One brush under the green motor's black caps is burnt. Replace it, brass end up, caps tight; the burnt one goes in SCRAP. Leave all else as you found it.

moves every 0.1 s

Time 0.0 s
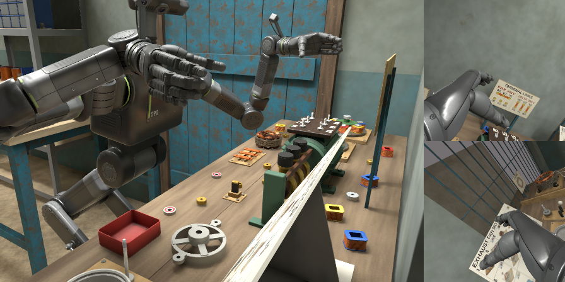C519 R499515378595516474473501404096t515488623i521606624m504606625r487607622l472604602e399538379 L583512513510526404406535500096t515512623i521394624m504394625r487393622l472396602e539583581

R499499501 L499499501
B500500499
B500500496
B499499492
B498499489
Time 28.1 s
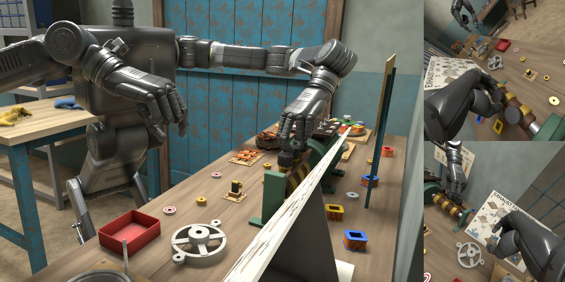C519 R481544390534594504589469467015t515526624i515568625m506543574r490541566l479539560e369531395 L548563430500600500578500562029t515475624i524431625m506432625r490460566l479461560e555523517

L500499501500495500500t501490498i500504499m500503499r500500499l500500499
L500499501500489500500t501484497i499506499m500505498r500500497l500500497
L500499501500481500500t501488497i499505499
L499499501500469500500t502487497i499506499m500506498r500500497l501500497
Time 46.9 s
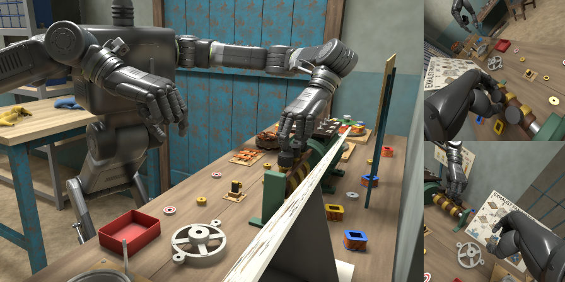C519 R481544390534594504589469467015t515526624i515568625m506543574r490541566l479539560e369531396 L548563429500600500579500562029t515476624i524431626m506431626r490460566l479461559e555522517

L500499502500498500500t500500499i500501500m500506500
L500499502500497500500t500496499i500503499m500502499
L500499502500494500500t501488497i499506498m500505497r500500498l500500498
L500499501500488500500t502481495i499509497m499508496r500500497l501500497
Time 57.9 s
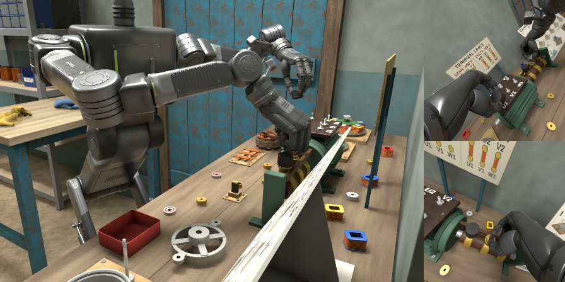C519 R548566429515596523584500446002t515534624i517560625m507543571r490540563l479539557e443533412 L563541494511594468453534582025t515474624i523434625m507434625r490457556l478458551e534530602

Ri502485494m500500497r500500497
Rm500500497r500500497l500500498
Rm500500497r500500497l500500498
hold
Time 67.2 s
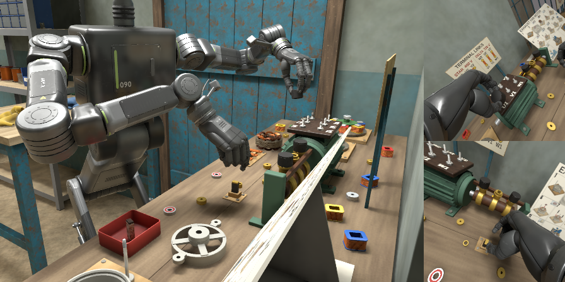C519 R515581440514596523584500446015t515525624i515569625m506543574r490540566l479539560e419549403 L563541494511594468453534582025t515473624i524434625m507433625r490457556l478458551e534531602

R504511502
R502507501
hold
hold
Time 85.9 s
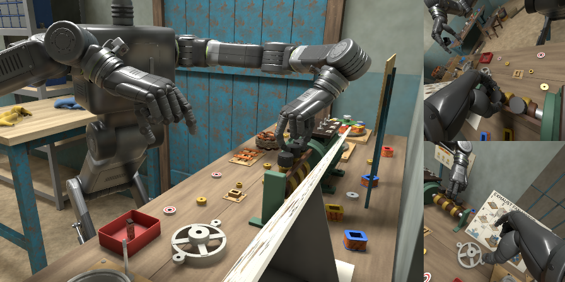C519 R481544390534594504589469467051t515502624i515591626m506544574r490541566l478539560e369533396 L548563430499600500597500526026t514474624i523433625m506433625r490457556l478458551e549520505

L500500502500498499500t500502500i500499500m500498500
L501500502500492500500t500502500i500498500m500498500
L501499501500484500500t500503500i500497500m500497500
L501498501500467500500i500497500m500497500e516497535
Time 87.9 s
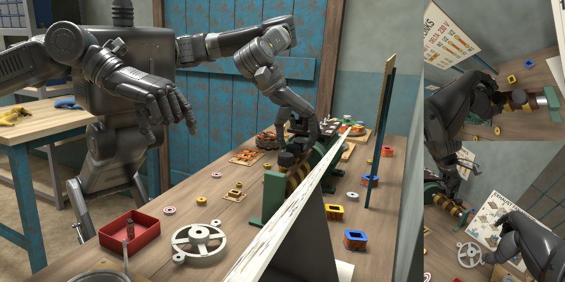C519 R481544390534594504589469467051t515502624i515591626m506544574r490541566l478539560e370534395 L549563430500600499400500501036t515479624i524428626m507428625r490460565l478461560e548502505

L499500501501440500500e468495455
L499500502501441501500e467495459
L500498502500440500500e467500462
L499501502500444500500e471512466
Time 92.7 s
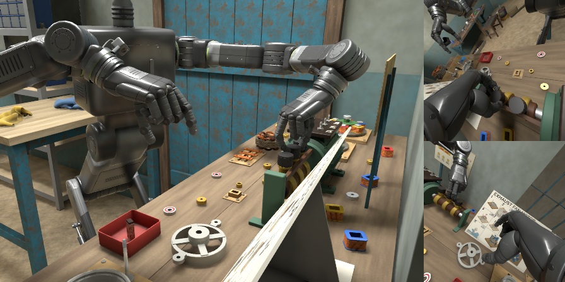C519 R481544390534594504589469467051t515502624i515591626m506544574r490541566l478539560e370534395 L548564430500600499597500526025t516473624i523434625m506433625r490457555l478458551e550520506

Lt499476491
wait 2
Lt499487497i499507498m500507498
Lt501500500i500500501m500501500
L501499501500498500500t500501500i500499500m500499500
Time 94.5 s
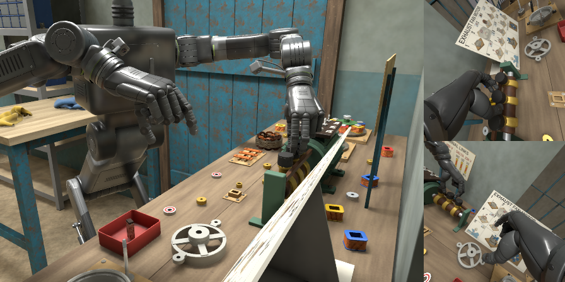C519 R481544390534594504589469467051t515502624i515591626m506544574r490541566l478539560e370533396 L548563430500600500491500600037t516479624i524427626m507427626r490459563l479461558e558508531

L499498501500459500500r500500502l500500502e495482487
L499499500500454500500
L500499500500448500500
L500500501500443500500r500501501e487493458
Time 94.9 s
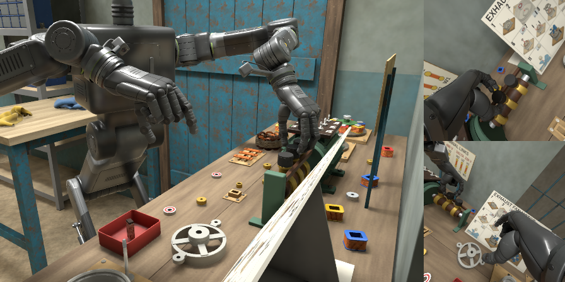C519 R481544390534594504589469467051t515502624i515591626m506544574r490541566l478539560e369533396 L548563430500600500434499575037t515479624i524427626m507427626r490459565l478461560e556502524

L500499500500441500500
L500499500500440499500e478496449
L499498501501440500500
L499499502501440500500e473503452
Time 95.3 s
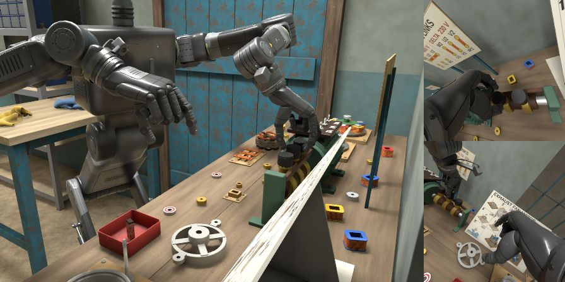C519 R481544390534594504589469467051t515502624i515591626m506544574r490541566l478539560e370533396 L548563430500600499400500501037t515479624i524427626m507427626r490460566l478461560e548501505

L499500502501440500500e468495455
L500500502501439500500e466497457
L500498501500440500500e468504462
L499500502500443500500e471512467
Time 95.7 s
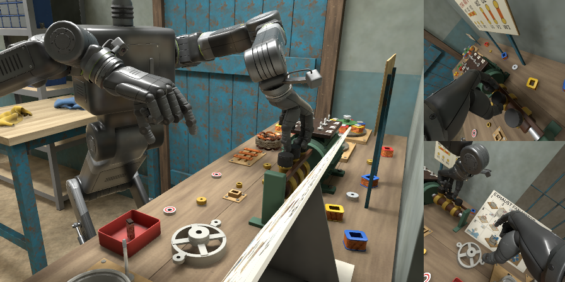C519 R481544390534594504589469467051t515502624i515591626m506544574r490541566l478539560e370533396 L548563430500600500433500426037t515479624i524427626m507428626r490460566l478461560e535501488

L500501502500448500500e472512471
L500501502500454500500e470507473
L500500502500465500500e472504476
L500498501500474500500e473504481
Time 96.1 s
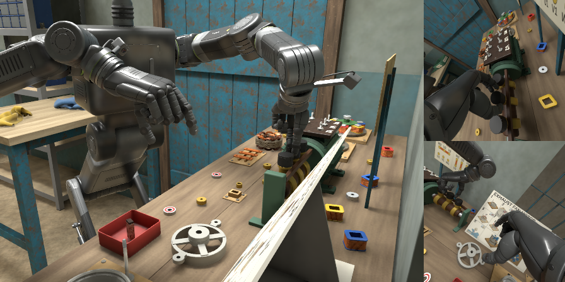C519 R481544390534594504589469467051t515502624i515591626m506544574r490541566l478539560e370533396 L548563430500600501491501400036t515479624i524428626m507428626r490460566l478461560e524504477

L500498501499486500500
L500498501499494500500
hold
hold
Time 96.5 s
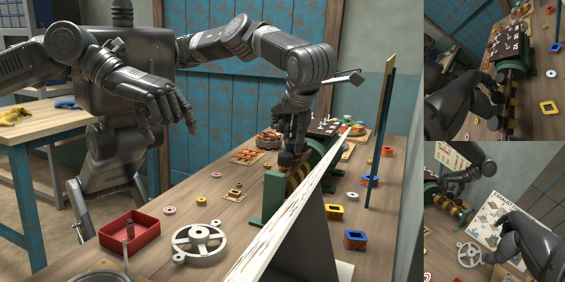C519 R481544390534594504589469467051t515502624i515591626m506544574r490541566l478539560e370534395 L548563430500600500505500400037t515479624i524428626m507428626r490460566l478461560e520505475

hold
Lt500496500i500506499m500505499
L500500502500501500500i500507499
Lt500496500i500506500m500505500
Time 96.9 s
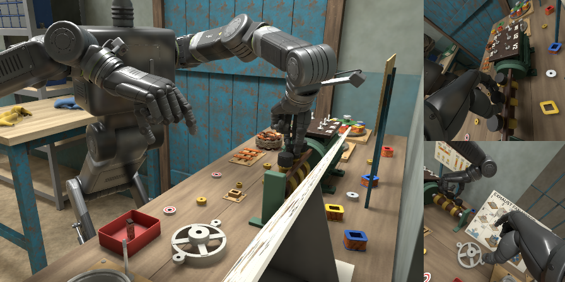C519 R481544390534594504589469467051t515502624i515591626m506544574r490541566l478539560e370534395 L548563430500600500504500400029t516476624i524433625m507432625r490460566l478461560e520505475

L500499502500502500500t499500500i500504500m500504500
L500499502500503500500t500496500i500501500m500501500
L500499502500506500500t501486497i499505498m499505498r500499498l501500498
L500499502500512500500t502476493i498510497m499510496r500500497e507494507
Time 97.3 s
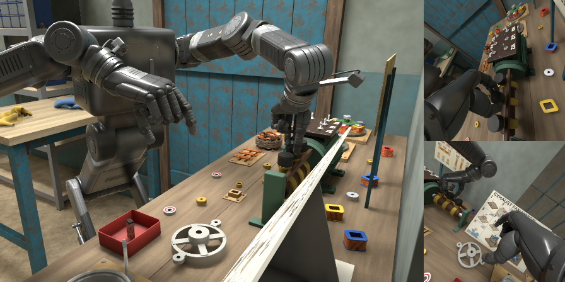C519 R481544390534594504589469467051t515502624i515591626m506544574r490541566l478539560e370534395 L548563430500600500497500400026t516475624i524434625m506433625r490460565l479461559e521503475

L500499502500520500500t502474491i498512496m499511495r500500497l501500497
L501499502499535501500t501473491i499514496m500513495r500500497e516480516
L500499503499549500500t501474491r500500497l501500497
L500499503500557500500r500500497e525476529
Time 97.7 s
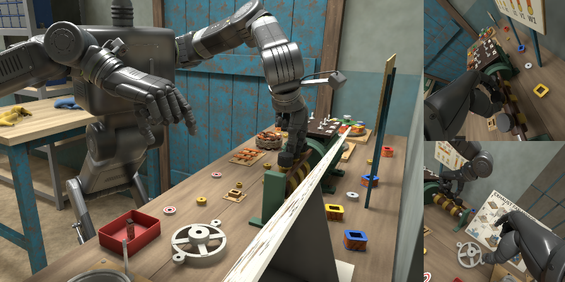C519 R481544390534594504589469467051t515502624i515591626m506544574r490541566l478539560e370534396 L548563430500600500446500416024t516474624i524436625m506434625r490460561l479461555e527495482

L500499502500559500500i498512496m500512496r500500497l500500498e529484533
L501499502500558501500r500499497l500500498
L501499502500558500500
L500499502500559500500r500499498l500499498
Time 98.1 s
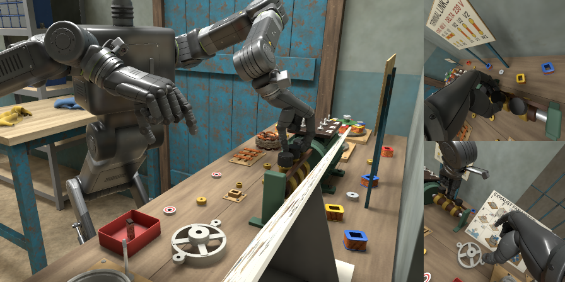C519 R481544390534594504589469467051t515502624i515591626m506544574r490541566l478539560e370533396 L548563430500600500402500483024t516474624i524436625m506434625r490459558l479461553e538489496

L500499502500558500500
L501499502500558501500e526498547
L501499502500558501500r499499499l500499499
L501499503499556500500e521507545
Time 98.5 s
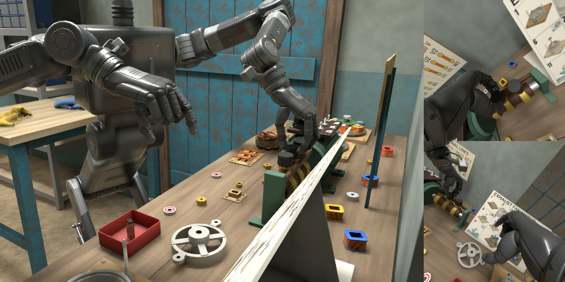C519 R481544390534594504589469467051t515502624i515591626m506544574r490541566l478539560e369533396 L548563429500600501420499560024t517474624i525435625m506434625r490459557l478459551e548487514

L500499503499554500500
L501499502499547500500t500474491i497513496r500498499l500499499
L501499502500541501500
L501499502500537501500
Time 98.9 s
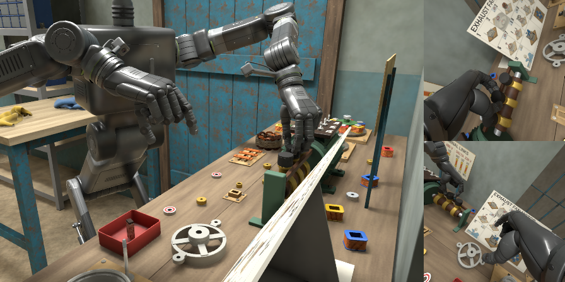C519 R481544390534594504589469467051t515502624i515591626m506544574r490541566l478539560e369533396 L548563430500600500473500596024t516473624i524434625m506433625r490457556l478458551e554492527

L501499501500535501500
L501499501500535501500e510534506
L501499501500536501500e509544502
L501499502500538501500e506548494
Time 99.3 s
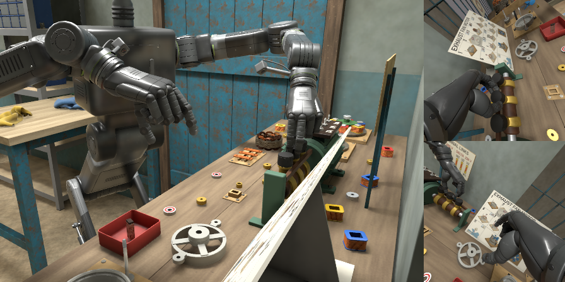C519 R481544390534594504589469467051t515502624i515591626m506544574r490541566l478539560e370534396 L548563430500600500523500597024t516473624i524434625m506434625r490457556l478458550e557505530

L501499501500544500500e500547483
L501499501500549500500
L501499501500554500500
L501499501500555500500
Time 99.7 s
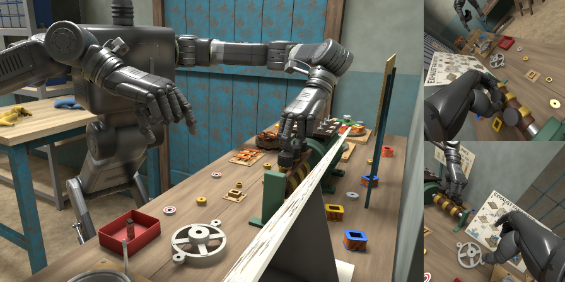C519 R481544390534594504589469467051t515502624i515591626m506544574r490541566l478539560e369533396 L548564430500600500580500560024t516473624i524434625m506433625r490457556l478458550e556519519

L501499501500544501500t499475491m499513494
L501499501501531500500
L500499501501516500500
hold
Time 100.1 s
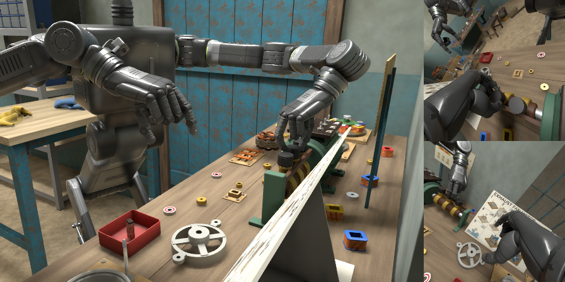C519 R481544390534594504589469467051t515502624i515591626m506544574r490541566l478539560e369533396 L548564430499600500597501526024t516473624i524434625m505434625r490457556l478458550e550520505

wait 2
L501498501500500499500
Lt500487497i499507498m500507498
Lt500501500i500501500m500501500
L501499501500499500500i500499500m500499500
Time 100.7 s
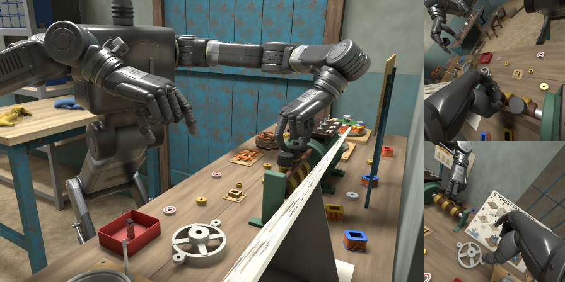C519 R481544390534594504589469467051t515502624i515591626m506544574r490541566l478539560e369533396 L548563430500600500597500526027t516475624i524433626m505433626r490457556l478458550e550520505

L501499501500498500500t500501500i500499500m500499500
L500499501500495500500t500501500i500498500m500498500
L500499501500489500500t500503500i500498500m500498500
L500498502500475500500t499504500i499496500m500496500r500502504l500502503
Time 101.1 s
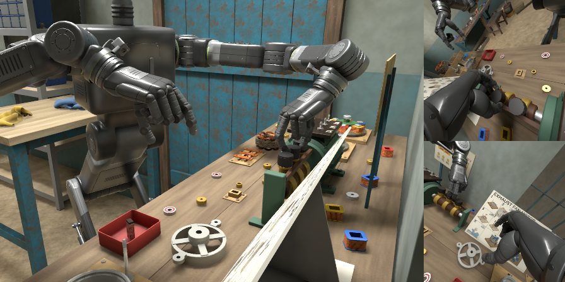C519 R481544390534594504589469467051t515502624i515591626m506544574r490541566l478539560e369533396 L548563430500600500593500537032t516477624i524430626m505430626r490457556l478458551e551520507

L500497502500458499500i499496499m501497499r500501503l500501503e519497542
L500497502500448499500i500498500m501499500r500502507l501502506
L499497502499448500500r500501504l501501503e513484544
L498497501499452501500r500500504
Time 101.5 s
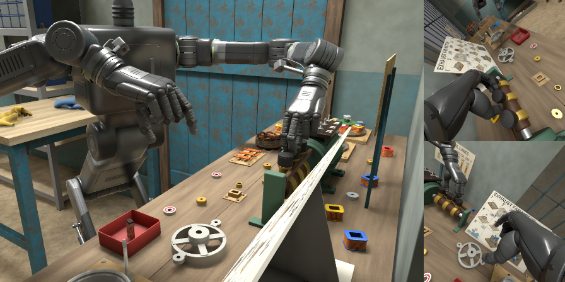C519 R481544391534594504589469467051t515502624i515591626m506544574r490541566l478539560e369533396 L549563430501600500549499587036t515479624i524427626m506428625r490459562l478460556e557517525

L498498501499455501500r500500502l500500502
L499500500500457501500r500500502e501479514
L500499500500459500500r500500502
L499498500500459500500r500500502l500500502e497477497
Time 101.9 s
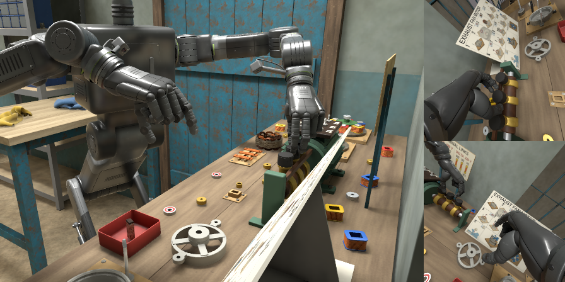C519 R481544390534594504589469467051t515502624i515591626m506544574r490541566l478539560e369533396 L548563430500600500491500600036t515479624i524427626m506428626r490459565l478460558e558508531

L499499501500459500500r500501501
L499498501499457500500r500501501l501500501
L500500501500451500500e493490474
L500499500500446500500
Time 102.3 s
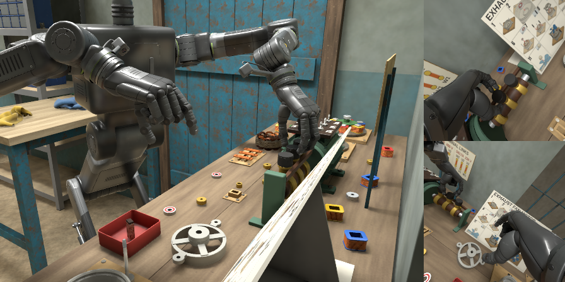C519 R481544390534594504589470467051t515502624i515591626m506544574r490541566l478539560e369533396 L548563430499600500433500575036t515479624i524427626m506428626r490460566l479461559e556503526

L500498499500442500500e484490454
L500497500500440499500
L500498501501440499500
L499499501501440500500e475506451
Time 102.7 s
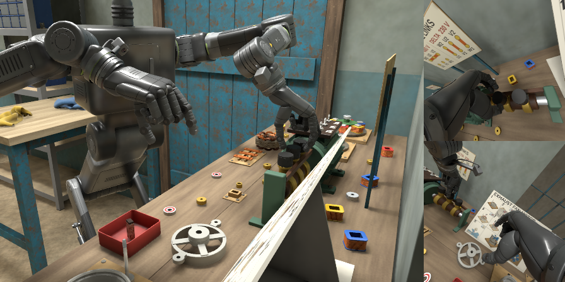C519 R481544390534594504589469467051t515502624i515591626m506544574r490541566l478539560e370533396 L549563430500600499400500501037t515479624i524427626m506428626r490460566l479461559e549501507

L499500501501440501500e471500454
L499500502501440501500e466493455
L499499502500440500500
L499498501500442499500e469508464
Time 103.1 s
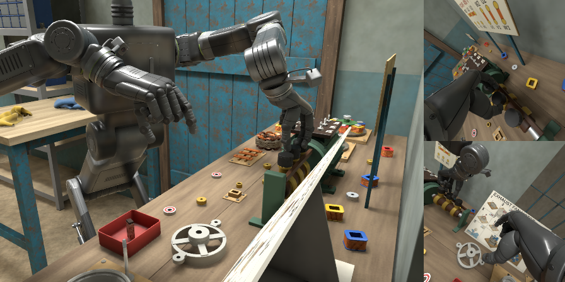C519 R481544390534594504589469467051t515502624i515591626m506544574r490541566l478539560e369533396 L548563430500600500433500426037t515479624i524427626m506428626r490460566l479461559e537500490

L499502502501446500500e470513467
L501500502501450500500m500499500e468507471
L501500502500458500500e469504475
L500500502499469500500e475503481
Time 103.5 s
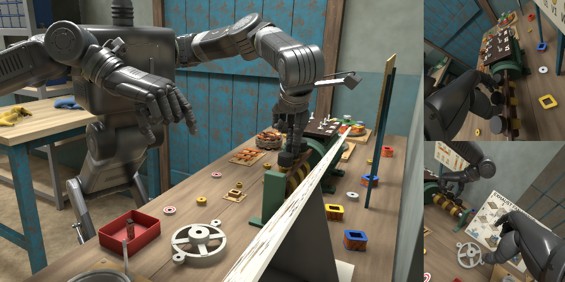C519 R481544390534594504589469467051t515502624i515591626m506544574r490541566l478539560e370533396 L548564430500600501491501400037t515479624i524428626m506428625r490460566l479461559e525504478

L499498501499480500500e480504486
L500498501499490500500
hold
hold
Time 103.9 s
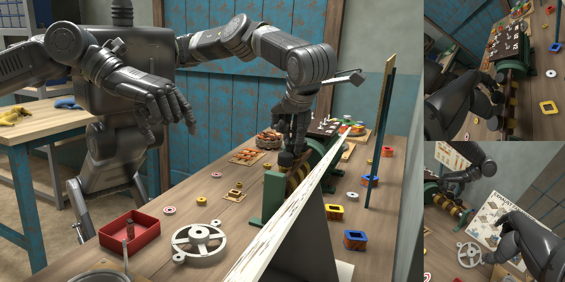C519 R481544390534594504589469467051t515502624i515591626m506544574r490541566l478539560e370533396 L548563430500600500505500400037t515479624i524428626m506428625r490460566l479461559e520504475

hold
hold
Lt500496500i500506500m500505500
L500499502500501500500t500495500
Li500507500m500505500
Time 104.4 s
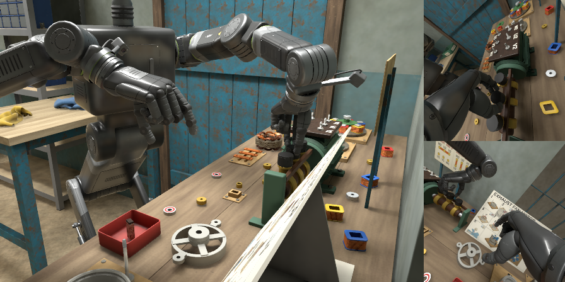C519 R481544390534594504589469467051t515502624i515591626m506544574r490541566l478539560e370533396 L548563430500600500504500400029t515476624i524433626m506432626r490460566l479461559e520504475

L500499502500502500500t500499500i500506500m500506500
L500499502500503500500t500496499i500504499m500503499
L500499502500506500500t501485496i499507497m500506497r500500498l500500498e503498502
L500499502500512500500t502475493i498511496m499510495r500500497
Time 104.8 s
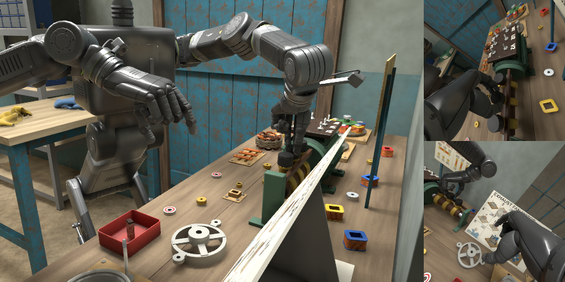C519 R481544390534594504589469467051t515502624i515591626m506544574r490541566l478539560e370533396 L548563430500600500497500400026t516475624i524435625m506434625r490460565l479460558e521504475

L500499502500520500500t502473491i498513496m499512495r500500497l500500497e512490510
L500499502500535500500i498513496r500500497
L500498502499549501500t501474491i498513496m500512495r500500497l501499498e520473523
L500498503500557501500t500478493i498511497m500511496r500500497l501499498e524475528
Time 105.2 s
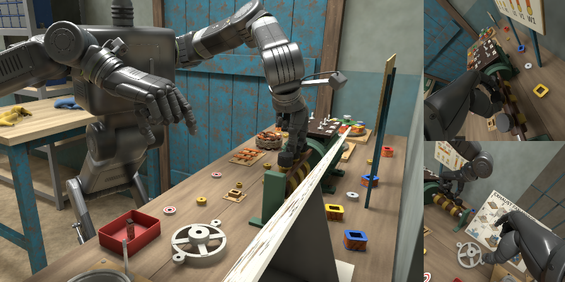C519 R481544390534594504589469467051t515502624i515591626m506544574r490541566l478539560e370533396 L548563429500600500446500416024t517474624i524435625m506434625r490460561l479460555e527495482

L500499503500559500500t500476492i498512496r500500497l501499498e529484532
L500499502500558500500t500474491i498513496m500512496l500500498
L500498503499558500500r500499497l500500498
L500498503500559500500l500500498
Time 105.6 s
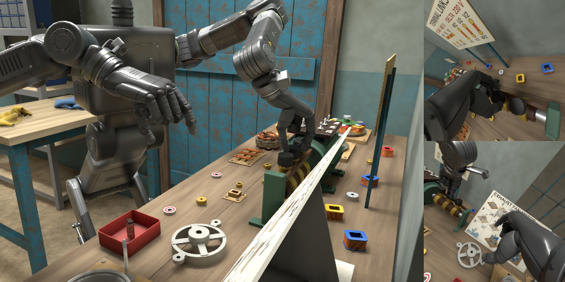C519 R481544390534594504589469467051t515502624i515591626m506544574r490541566l478539560e369533396 L548563429500600500402500482024t517474624i524435625m506434625r490459558l479459553e538488496

L500499503500558500500
L501499503500559500500t499474491m500512495r499499499l500499499e526498547
L501499503500558501500
L501499503500556500500e522507547
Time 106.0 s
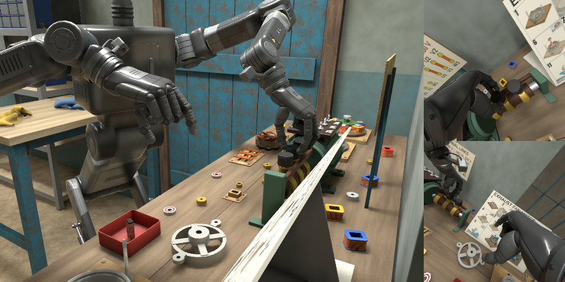C519 R481544390534594504589469467051t515502624i515591626m506544574r490541566l478539560e369533396 L548564429500600501420500560024t517474624i524435625m506434625r490458557l478459551e548487514

L501499503500554500500t498475492r500499499
L501499503499548500500
L502499503499541501500e510512524
L502499503500537501500
